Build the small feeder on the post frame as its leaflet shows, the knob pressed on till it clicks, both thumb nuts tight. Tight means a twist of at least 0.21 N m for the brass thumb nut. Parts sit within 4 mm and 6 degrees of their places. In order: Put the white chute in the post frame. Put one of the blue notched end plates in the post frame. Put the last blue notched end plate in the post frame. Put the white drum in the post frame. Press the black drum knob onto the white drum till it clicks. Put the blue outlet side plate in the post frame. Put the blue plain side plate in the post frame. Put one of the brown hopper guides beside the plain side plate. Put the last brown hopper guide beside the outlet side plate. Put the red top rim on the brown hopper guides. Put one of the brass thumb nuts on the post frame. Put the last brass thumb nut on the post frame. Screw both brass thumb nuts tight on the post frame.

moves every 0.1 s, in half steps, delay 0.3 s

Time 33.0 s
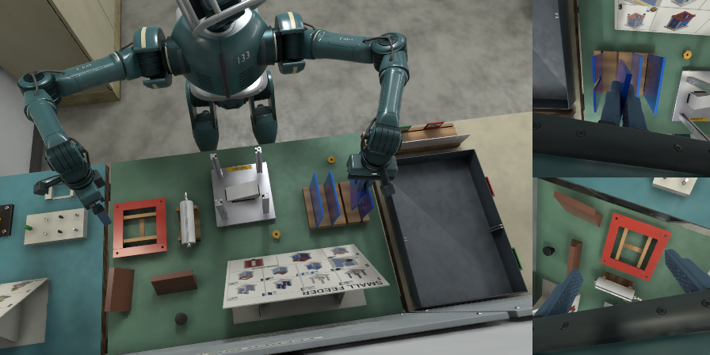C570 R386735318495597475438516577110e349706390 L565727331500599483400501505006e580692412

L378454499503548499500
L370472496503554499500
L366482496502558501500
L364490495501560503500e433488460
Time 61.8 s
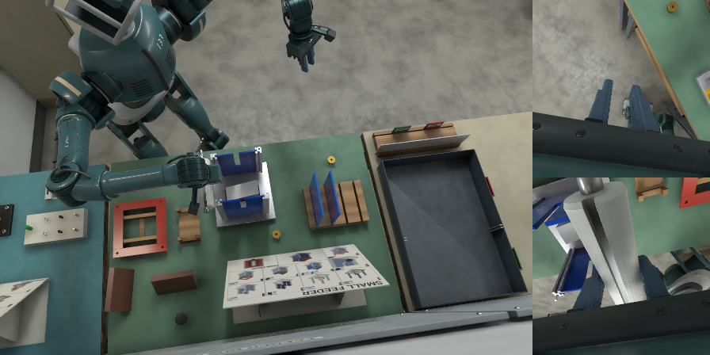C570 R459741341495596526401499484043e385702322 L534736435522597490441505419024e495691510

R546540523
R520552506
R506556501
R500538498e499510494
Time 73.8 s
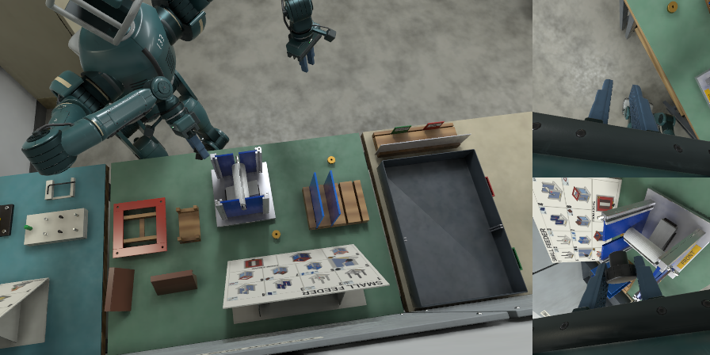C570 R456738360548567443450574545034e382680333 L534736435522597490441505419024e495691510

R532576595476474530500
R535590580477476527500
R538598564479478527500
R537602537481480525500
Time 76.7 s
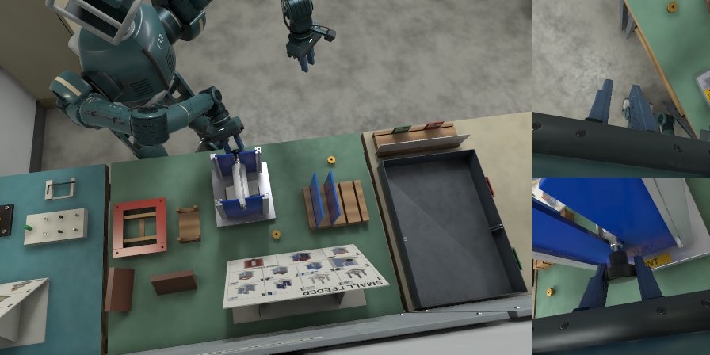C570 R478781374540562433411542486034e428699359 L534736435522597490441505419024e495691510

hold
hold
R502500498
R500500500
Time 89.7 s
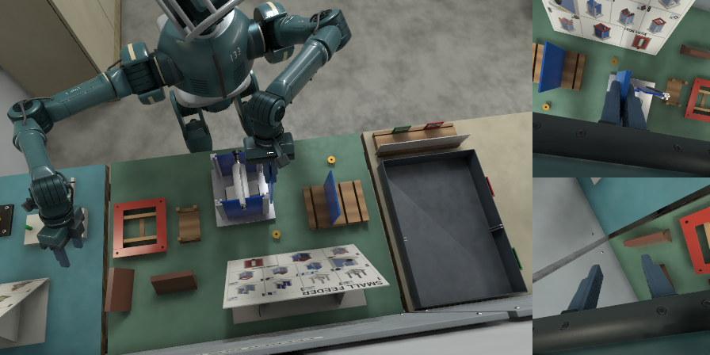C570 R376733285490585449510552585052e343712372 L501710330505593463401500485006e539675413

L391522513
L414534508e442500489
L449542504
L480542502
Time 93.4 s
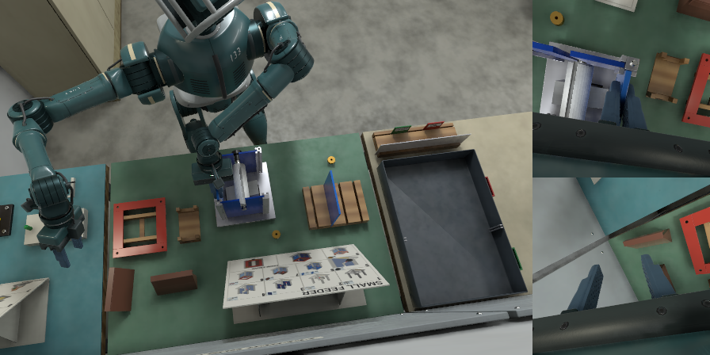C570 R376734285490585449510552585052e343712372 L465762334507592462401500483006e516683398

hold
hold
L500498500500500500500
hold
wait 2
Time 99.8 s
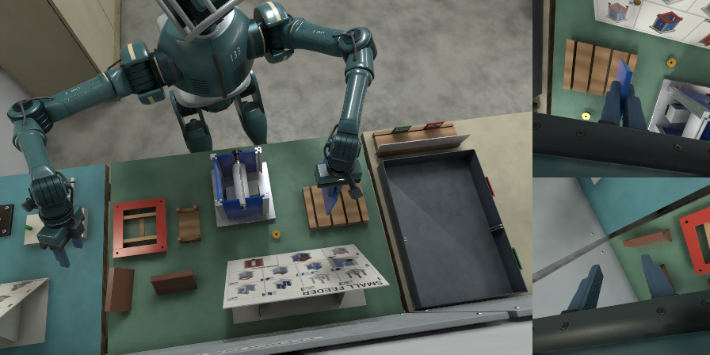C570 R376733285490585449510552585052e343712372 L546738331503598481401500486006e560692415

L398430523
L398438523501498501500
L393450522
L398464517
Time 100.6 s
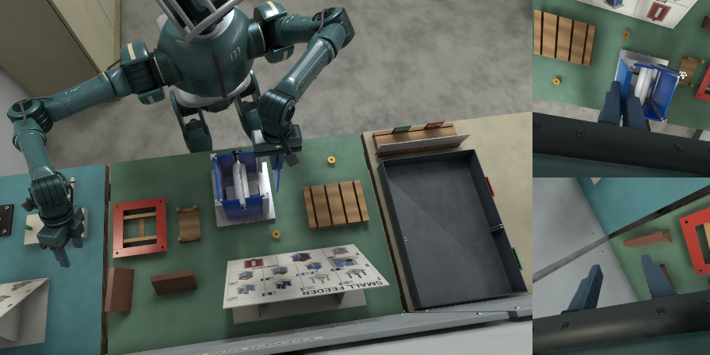C570 R376733285490585449510552585052e343712372 L506712340503598481401500484006e541675414

L499526501
hold
hold
hold
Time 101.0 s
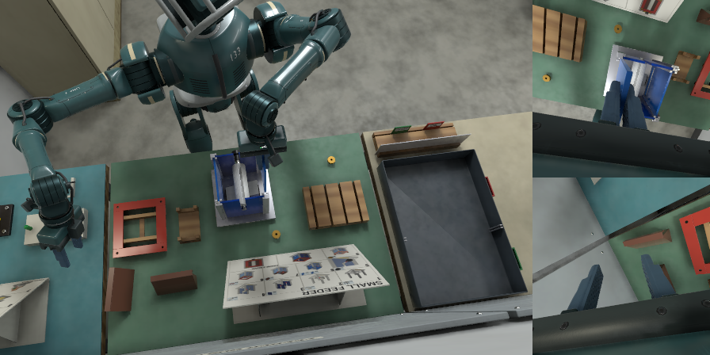C570 R376734285490585449510552585052e343712372 L500717341503598481401500483006e539675413

L501502501e496496504
L500506503
L498508504
L498510504
L500510503
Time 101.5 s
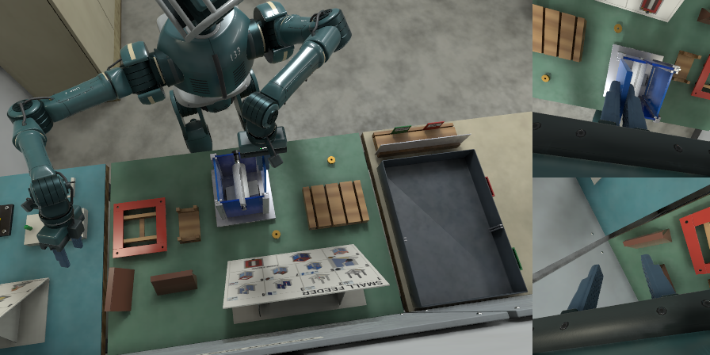C570 R376734285490585449510552585052e343712372 L500718341503598481401500483006e539675413

L501512501
L500510500
L500512500
L499512501
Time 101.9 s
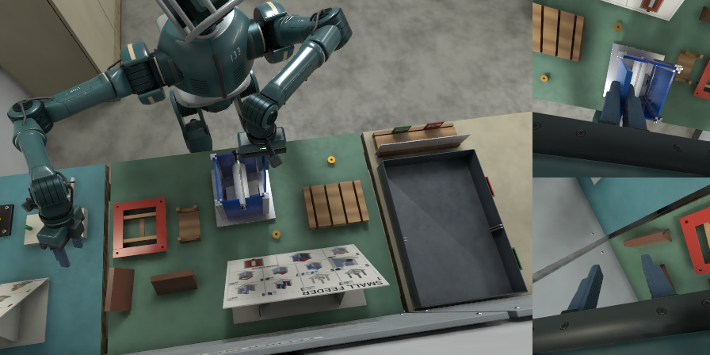C570 R376733285490585449510552585052e343712372 L499720342503598481401500484006e539675414

L500512503
L501510501
L500510500
hold
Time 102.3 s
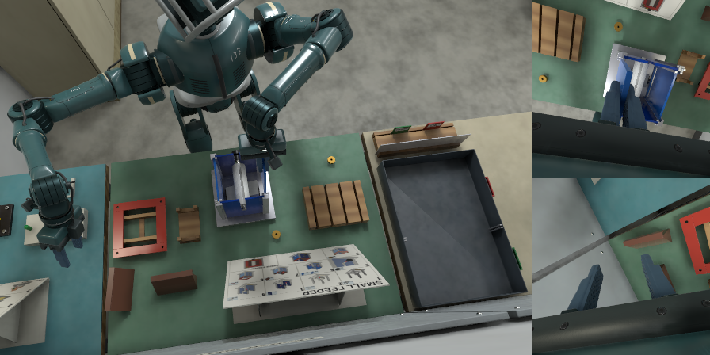C570 R376733285490585449510552585052e343712372 L499722342503598481401500484006e540675413

hold
hold
L501524501
L501550501
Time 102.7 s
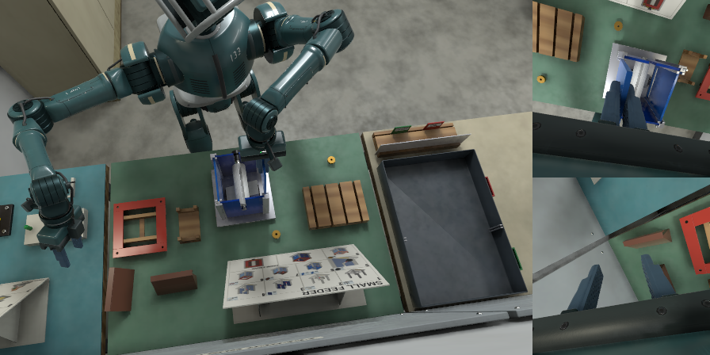C570 R376733285490585449510552585052e343712372 L499725342503598481401500483006e541676413

L501570501
L500574503
L500576503501500499500
L500576503
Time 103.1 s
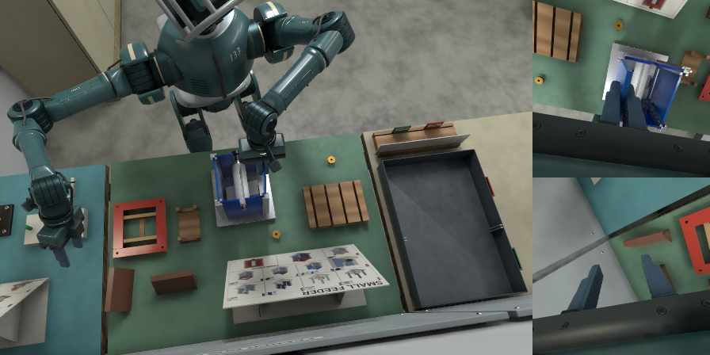C570 R376733285490585449510552585052e343712372 L500730342503598481401500483006e542677413

L500578503e502518484
L500576503
L501574504
L501568504
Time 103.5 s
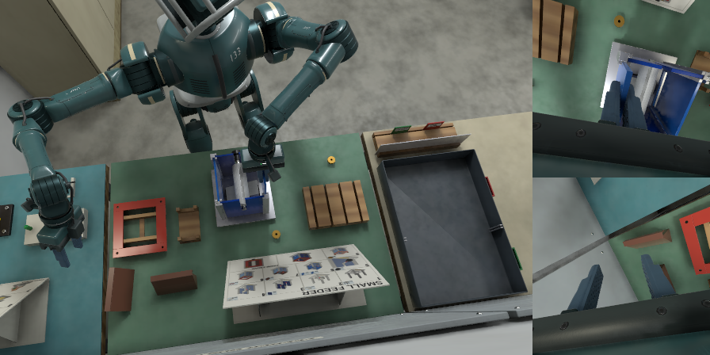C570 R376734285490585449510552585052e343712372 L500746342503598480401500483006e545682410

L501552504
L501534504
L501516504
hold
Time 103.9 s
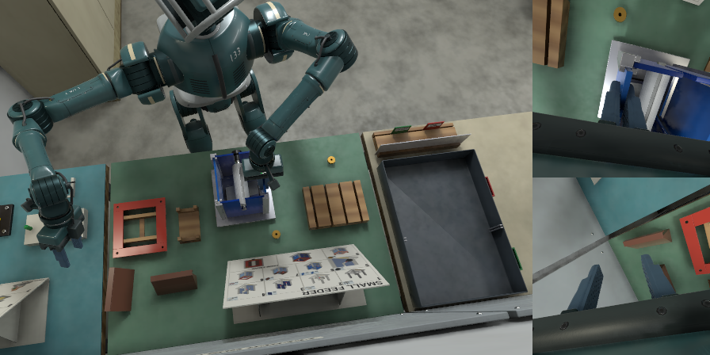C570 R376734285490585449510552585052e343712372 L500761341503598481401500483006e545686406

hold
L500498500500500500500
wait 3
L501500501500500500518
hold
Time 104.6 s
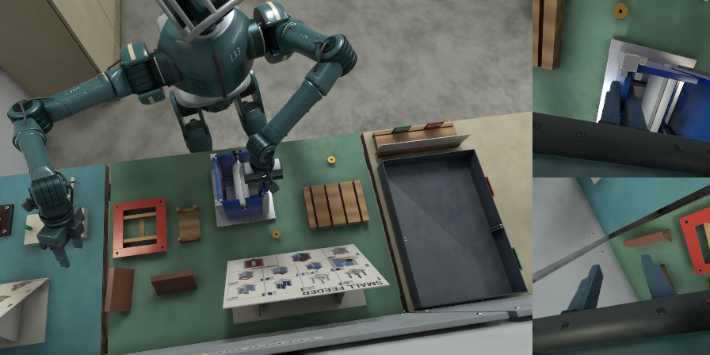C570 R376734285490585449510552585052e343712372 L500765341503598480401500483006e545688405

hold
hold
hold
hold
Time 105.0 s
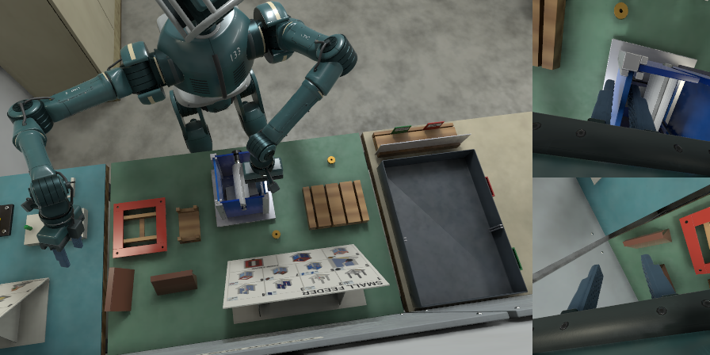C570 R376733285490585449510552585052e343712372 L500765341503598480401500483024e545688405

R520516498503496497494 L500470500
R544534494507492496500 L500438503
R571552493512488492500 L501404501500498500500
R586562492514484489500 L506390500501496499500
R595570492519478485500 L518392502500492500500
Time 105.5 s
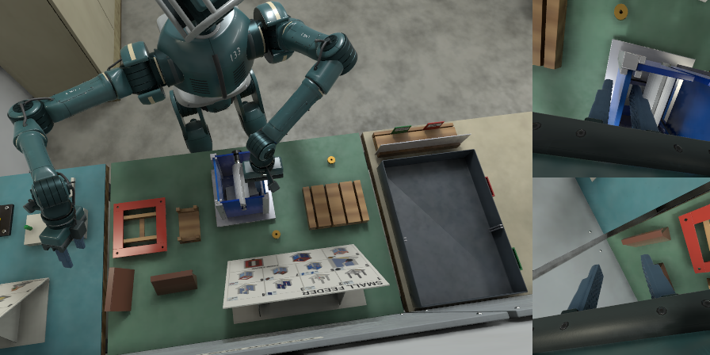C570 R379736284492586450509551586047e343712372 L500761341503598480401500483024e545687405

R599572491522474482500 L537408509500488500500
R601572492522474479500 L567432521500482500500
R602570494520474481500e550504457 L591452532500478500500e545482559
R598568492516476482500 L611474538500474500500e556492568
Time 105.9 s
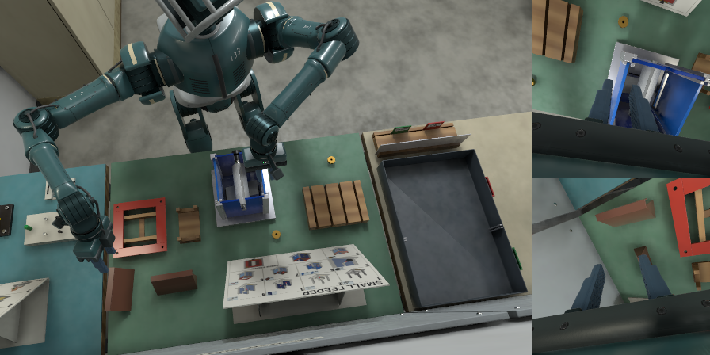C570 R397749283505591460502540592046e349711365 L502740342504598481402500479024e545681411

R592564492513478485500 L621488542500472500500e562502571
R575554495510484488500 L628502544499468501500e562512571
R555538494506490492500 L626508543497466500500
R530520496503496494500 L625512544497464500500
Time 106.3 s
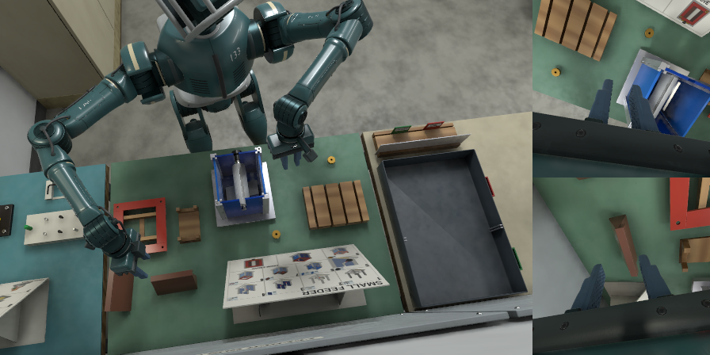C570 R417763281523594475489528595046e359712356 L522731349507598481407499463024e554677423

L622514544497464500500
L625516544499468499500e554546559
L624514542497472497500e551550556
L625512541496474498500e545556553
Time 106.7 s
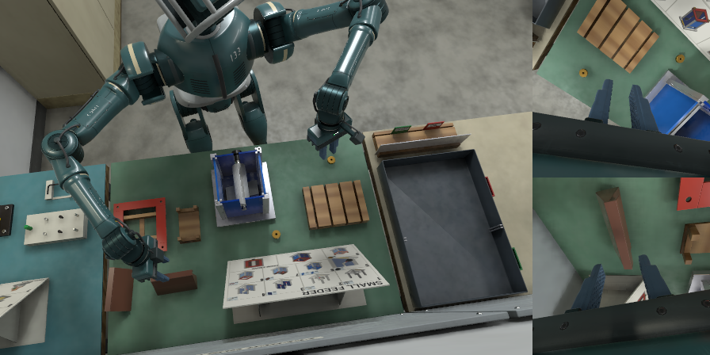C570 R427770280529594481484524596046e367715351 L548733359510598481419497442024e566681438

L619508541497476500500e536548549
L600504535499482499500
L573496524499488499500
L541496514
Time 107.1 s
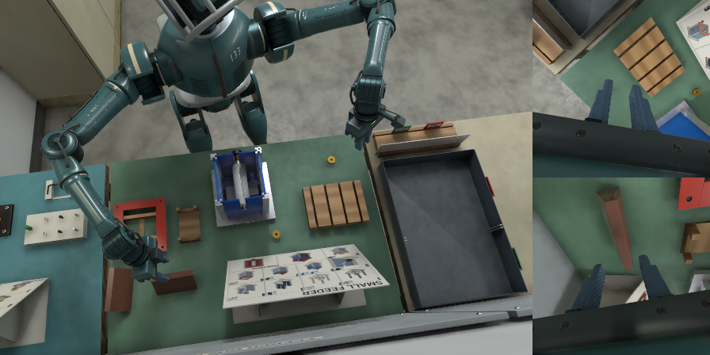C570 R427770280530594481485524596046e367715351 L574736368514597481432496426024e577691450

hold
hold
hold
hold
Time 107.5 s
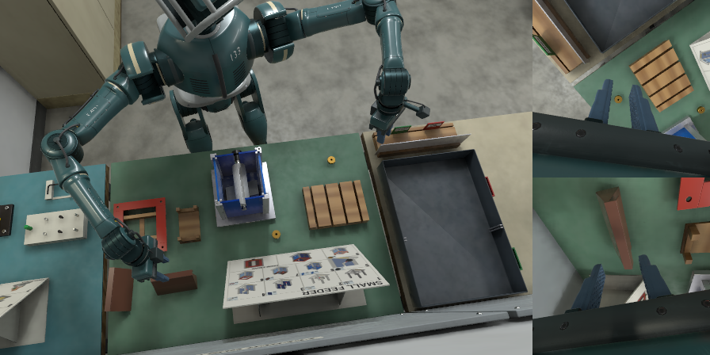C570 R427770280530594481485524596046e367715351 L587736373516597482438495422024e580696456

R504522499
R507548496
R510566493
R514566489
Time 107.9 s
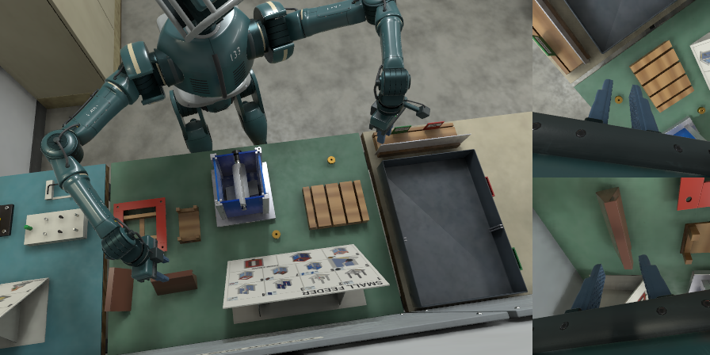C570 R427770280530594481485524596046e367715351 L587736373516597482438495422024e580696456

R516552490
R513538493
R506520497
R501508499
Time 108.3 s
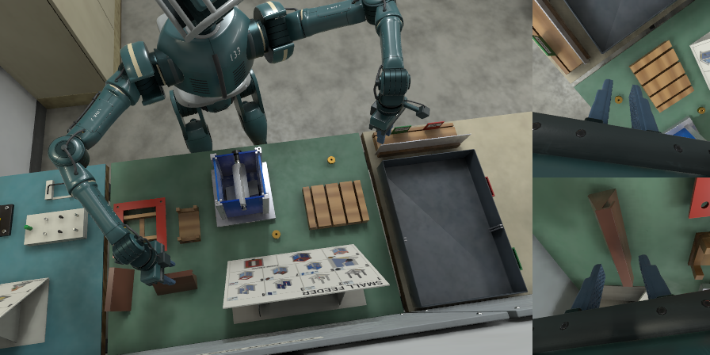C570 R430783278529594481484524596046e369720349 L587736373516597482438495422024e580696456

hold
R500500500501500501460
R500500500501500501460
R500500500500500500460
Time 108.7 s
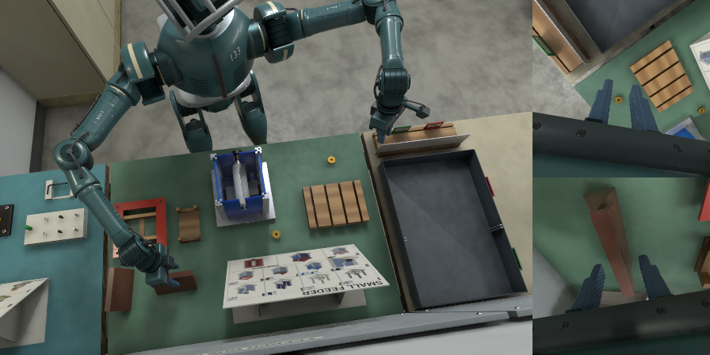C570 R431787277530594481484524596046e372722348 L587736373516597482438495422024e580696456

R500500500499500499465
hold
hold
hold
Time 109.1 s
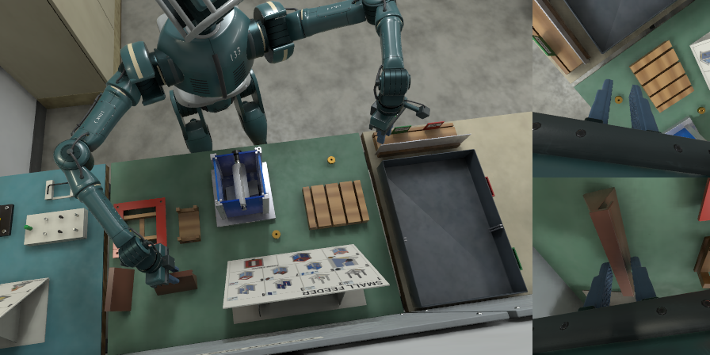C570 R431787277529594481484524596023e372722348 L587736373516597482438495422024e580696456

hold
R500472503501504501500
R504440507503510503500
R515406522503520503500
R526394542504528504500e495440513
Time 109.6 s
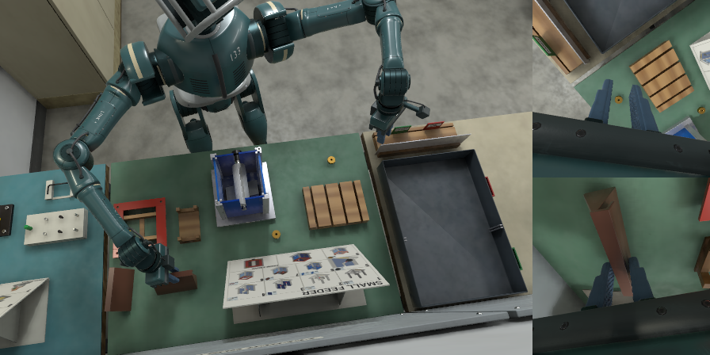C570 R431787277529594481484524596022e372722348 L587736373516597482438495422024e580696456

R534390556504534504500e498434516
R541394563507538504500
R546404569506542506500
R552406572504546504500
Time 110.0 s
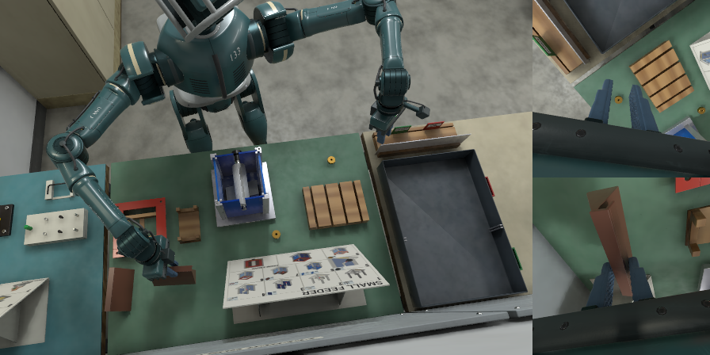C570 R433771282525595480497522598021e371714349 L587736373516597482438496422024e580696456

R558414575503550506500
R563416575503554506500
R566424575501556504500e563430511
R572428578498558504500e575430517
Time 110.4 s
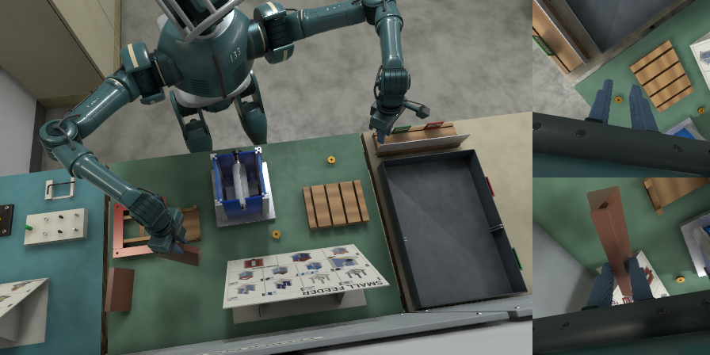C570 R442751296515596477525519595021e373701352 L587736373516597482438496422024e580696456

R576438580496558504500e586434520
R582446580496556504500e594442523
R584454580494554503500e598448528
R587464580491550503500e604458534
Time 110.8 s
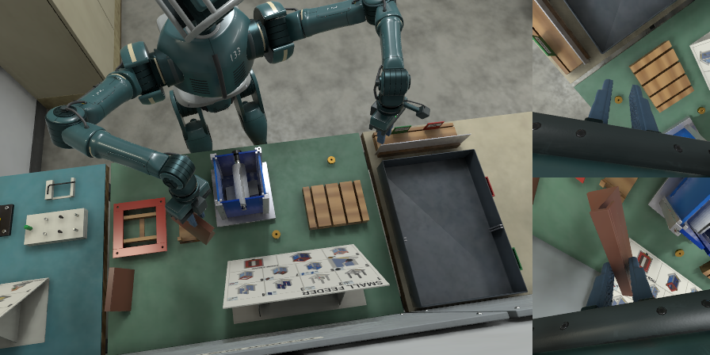C570 R456734311502597474560519578021e386687354 L587736372516597482438496422024e580696456

R590478580491544503500e605468538
R591490581493540501500
R589506578493536501500
R578522570493530501500
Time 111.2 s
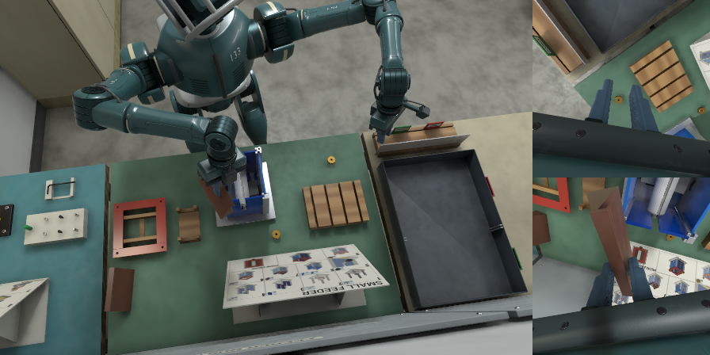C570 R473725328489595472584524548021e407677360 L587736373516597482438496422024e580696456

R554538551493522501500
R532550530496516501500
R511556512497510500500
R503556503
